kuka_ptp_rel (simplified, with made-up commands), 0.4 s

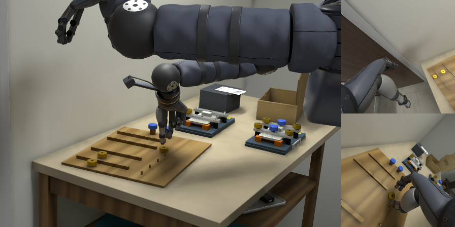R joints 50 39 -70 93 32 -111 131, 517 -295 55, 0 0 -100, 10 -100 0, 33, tips 15 23 124, 23 71 125, 6 71 125, -10 40 66, -21 39 60. L joints 86 13 -67 86 49 -97 62, 611 -3 357, 0 0 -100, -100 0 0, 96, tips 15 12 123, 21 -106 124, 4 -106 125, -13 -107 122, -28 -104 102. Torso joints 752. Base. Camera 72 1142 578, 28 -92 -29, -95 -30 6

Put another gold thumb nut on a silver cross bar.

R: PTP_REL {A1 -0.34, A2 -0.28, A3 -0.14, A4 -0.66, A5 -0.36, A6 0.57, A7 0.02}
R: GRIP(33.4)
